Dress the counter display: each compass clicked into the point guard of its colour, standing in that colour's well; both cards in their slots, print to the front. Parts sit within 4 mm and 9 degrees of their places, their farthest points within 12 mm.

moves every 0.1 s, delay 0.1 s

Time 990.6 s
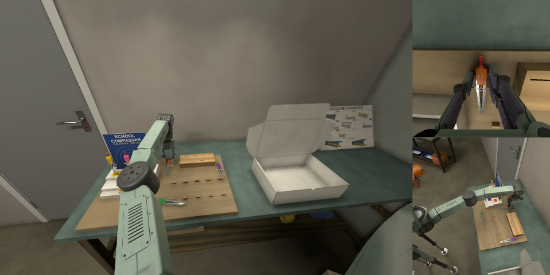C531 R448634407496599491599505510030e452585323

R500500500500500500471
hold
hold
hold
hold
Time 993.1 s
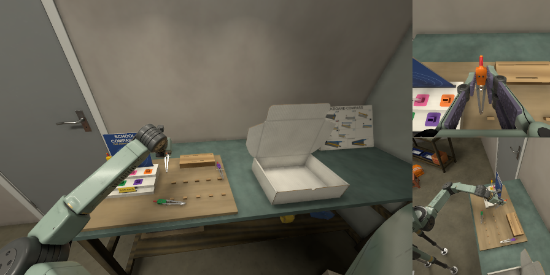C531 R452600385490566574599502511019e410596278

R470483473528501502500
R468488477528501502500
R468493483527500502500
R471498490524500502500
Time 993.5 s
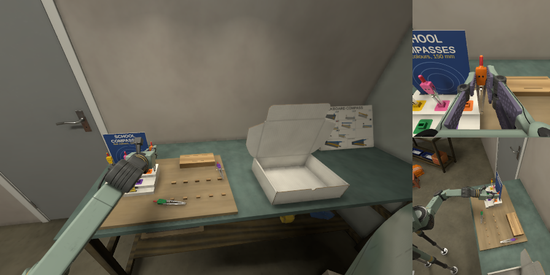C531 R439593373490530595599500511019e408619250

R477503497519500502500
R485507503512500501500
R492507505506500501500
hold
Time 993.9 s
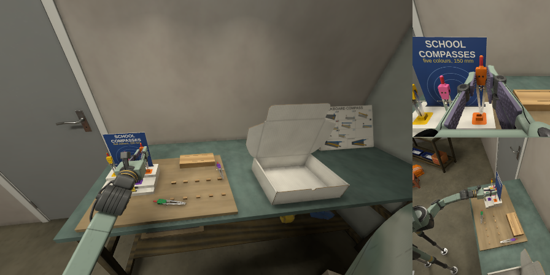C531 R430595373489506599599500511019e419639238

hold
R500500500
hold
R500501500
R499503500
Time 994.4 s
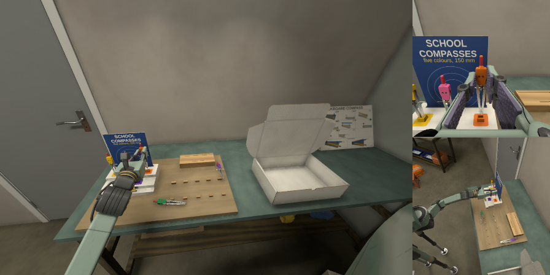C531 R430595373489505599599500511019e420640238

R499504500
R499505500e500499497
R500505500
R500505500
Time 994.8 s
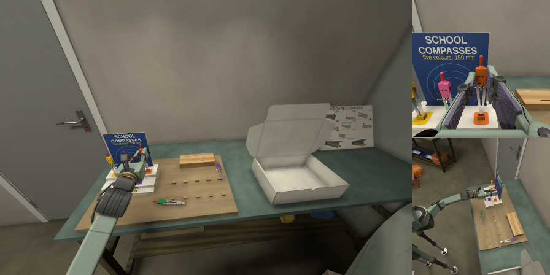C531 R429597373489505599599500511019e420641237

R500505500
R500506500
R500506500
R500505500
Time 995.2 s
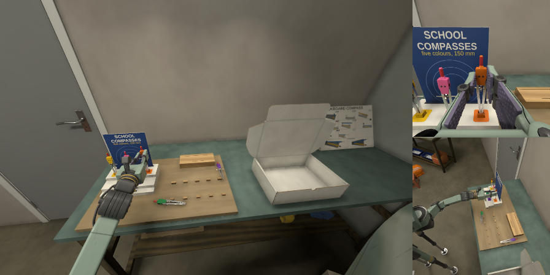C531 R430599373489505599599500511019e421642236

R500505500
R500505500
R500505500
R500506500
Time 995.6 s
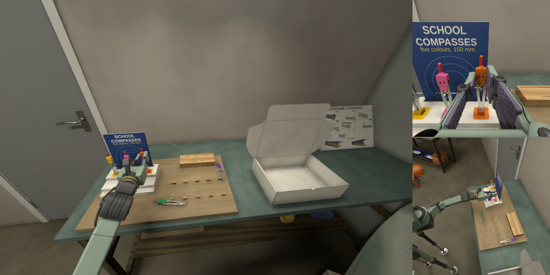C531 R430602373489505599599500511019e422644235

R500506500
R500505500
R500505500
R500506500
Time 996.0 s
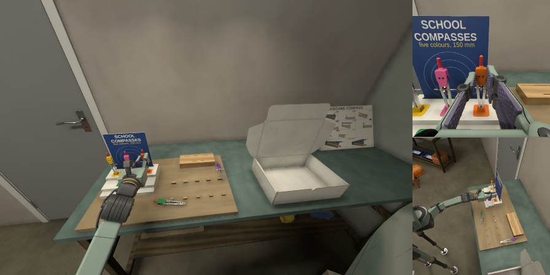C531 R430604373489505599599500511019e424645235

R500506500
R500507500
R499509501
R499511501498500499500
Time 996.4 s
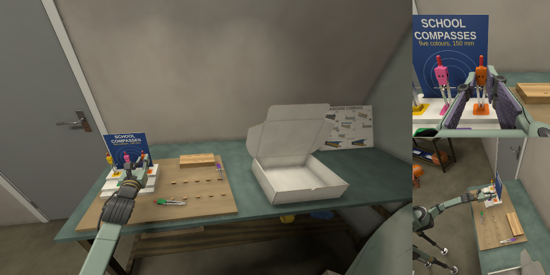C531 R430605373489503599599501511019e425647234

R499513502
R499515502
R499517503
R499519504
